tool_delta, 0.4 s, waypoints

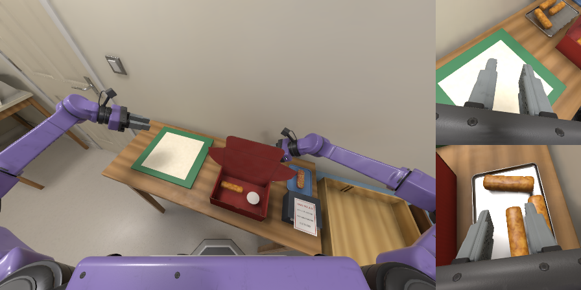R 217 566 396, -72 64 27, 35 0 94, 41. L -295 416 441, 77 57 28, 34 -1 -94, 30. Base. Head 0 52. Camera 665, 0 78 62, 100 0 0

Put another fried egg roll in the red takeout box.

R463500531501500500500 L500500500 B500500500
